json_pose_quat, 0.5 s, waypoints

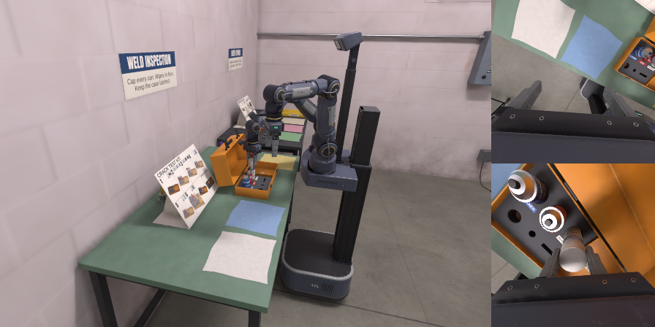R 466 153 144, 0 0 -100, 83 -55 0, 43. L 296 570 402, 0 0 -100, 36 -93 0, 110. Base. Camera 148 1643 804, 21 -89 -40, -97 -24 2
{"right": {"position": [0.466, 0.153, 0.144], "rotation": [0.001, -0.882, -0.472, 0.001], "gripper": 0.043}, "left": {"position": [0.296, 0.570, 0.402], "rotation": [0.002, 0.983, 0.184, -0.001], "gripper": 0.110}, "base": [0.000, 0.000, 0.000]}

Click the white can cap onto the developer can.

{"right": {"position": [0.466, 0.153, 0.128], "gripper": 0.041}}
